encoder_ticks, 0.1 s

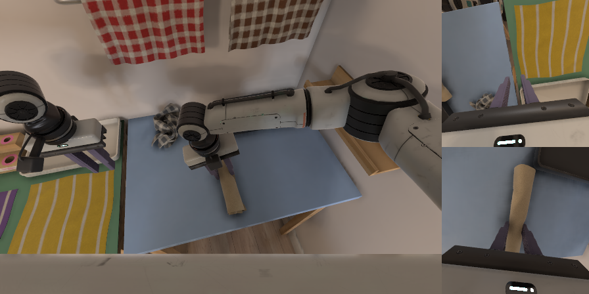R joints 77 2 -104 84 74 -88 -107, 412 -10 34, 6 -24 -97, 22 -94 25, 34. L joints 92 70 -107 121 78 -75 65, 392 316 111, 8 2 -100, -22 97 0, 30. Torso joints 376. Base. Head 0 56. Camera 141 0 573, 56 0 -83, 0 -100 0
2928,2072,864,3004,2889,1045,827,34,3100,2847,827,3422,2940,1198,2790,30,376,0,0,2048,2048,2684

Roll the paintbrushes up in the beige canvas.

2923,2094,878,3018,2892,1068,816,32,3100,2846,827,3423,2940,1198,2791,30,376,0,0,2048,2048,2684
